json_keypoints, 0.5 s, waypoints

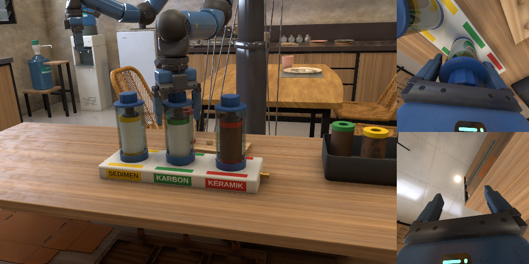R 620 -150 294, 0 0 -100, 0 100 0, 94. L 460 610 162, 0 0 -100, -100 5 0, 89. Base. Camera 732 1419 409, -35 -88 -32, -92 39 -4
{"right": {"points": [620.5, -149.6, 413.7, 620.4, -206.6, 293.7, 620.4, -92.6, 293.7]}, "left": {"points": [460.2, 610.2, 282.2, 405.6, 613.2, 162.2, 514.9, 607.5, 162.2]}, "base": [0.0, 0.0, 0.000]}

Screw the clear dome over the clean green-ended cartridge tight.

{"right": {"points": [620.5, -149.5, 413.7, 620.5, -206.5, 293.7, 620.5, -92.5, 293.7]}, "left": {"points": [460.0, 610.3, 282.0, 418.7, 574.2, 162.1, 500.8, 646.6, 162.0]}, "base": [0.1, 0.1, 0.000]}
